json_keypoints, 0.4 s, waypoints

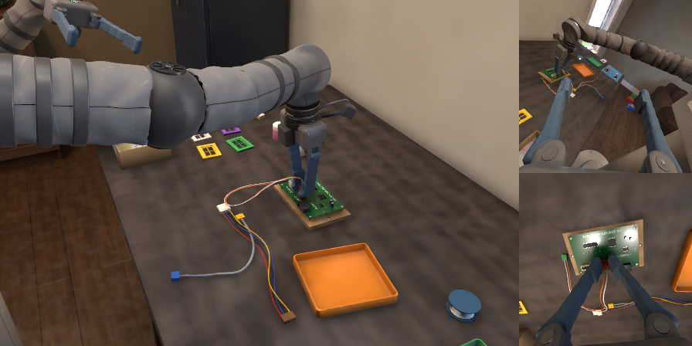R 682 -38 45, 7 1 -100, 10 -100 0, 12. L 356 197 309, 39 -90 -19, -84 -44 33, 124. Camera 336 -751 598, 28 79 -55, 94 -33 0
{"right": {"points": [673.9, -38.4, 165.2, 680.6, -21.5, 45.5, 683.8, -53.5, 45.5]}, "left": {"points": [308.4, 305.4, 331.5, 295.3, 166.1, 332.6, 415.8, 228.8, 284.9]}}

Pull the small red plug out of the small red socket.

{"right": {"points": [673.9, -38.3, 169.6, 681.3, -27.5, 49.9, 683.2, -47.4, 49.9]}, "left": {"points": [308.4, 305.3, 331.5, 295.3, 166.0, 332.6, 415.8, 228.8, 284.9]}}
